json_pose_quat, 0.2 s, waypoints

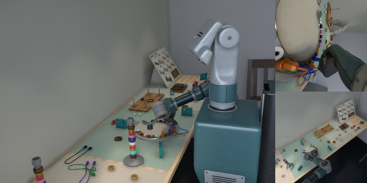R 334 -596 39, -56 -47 -68, 63 -78 2, 0, tips 18 41 106, 20 50 107, 6 45 63, -10 43 56, -22 42 51. Base. Camera -5 764 699, 36 -88 -32, -93 -36 -6
{"arm": {"position": [0.334, -0.596, 0.039], "rotation": [0.141, 0.865, 0.304, -0.373], "gripper": 0.000, "thumb": [0.018, 0.041, 0.106], "index": [0.020, 0.050, 0.107], "middle": [0.006, 0.045, 0.063], "ring": [-0.010, 0.043, 0.056], "little": [-0.022, 0.042, 0.051]}, "base": [0.000, 0.000, 0.000]}

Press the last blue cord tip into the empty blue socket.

{"arm": {"position": [0.332, -0.595, 0.030], "rotation": [0.137, 0.863, 0.308, -0.377], "thumb": [0.022, 0.065, 0.088], "index": [0.025, 0.028, 0.088], "middle": [0.006, 0.044, 0.063], "little": [-0.022, 0.041, 0.051]}}
